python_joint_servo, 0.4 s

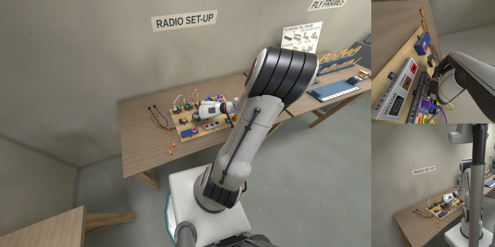R joints 38 20 127 -89 -76 9, 529 -93 46, 64 11 -76, -2 99 13, 0, tips 24 53 153, 26 82 155, 9 63 89, -14 61 80, -31 59 72. Torso joints 508. Base. Camera 11 138 715, 57 -14 -81, -25 -97 0
arm.servo_j([0.669, 0.354, 2.221, -1.551, -1.334, 0.164])
arm.gripper.move(0.000)
arm.move_thumb(0.024, 0.053, 0.153)
arm.move_index(0.026, 0.082, 0.155)
arm.move_middle(0.009, 0.063, 0.089)
arm.move_ring(-0.014, 0.061, 0.080)
arm.move_little(-0.031, 0.059, 0.072)
torso.move(0.508)
base.move(0.000, 0.000, 0.000)

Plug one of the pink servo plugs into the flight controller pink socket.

arm.servo_j([0.681, 0.398, 2.179, -1.563, -1.398, 0.190])
arm.move_thumb(0.027, 0.074, 0.142)
arm.move_index(0.030, 0.063, 0.144)
